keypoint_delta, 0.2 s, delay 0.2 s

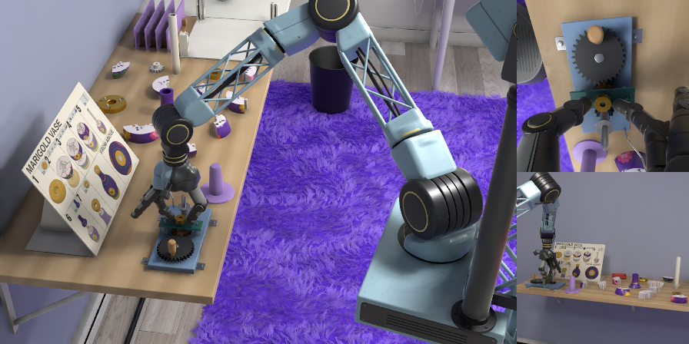R -202 1309 1549, 1 100 0, -96 1 27, 32, tips 0 -29 176, 30 112 167, 0 26 178, -30 111 168. Base. Camera 1388, 0 60 80, 100 0 0

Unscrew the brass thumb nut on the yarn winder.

R500499500471501490531501508t500505500i500512489m500495500r500513489
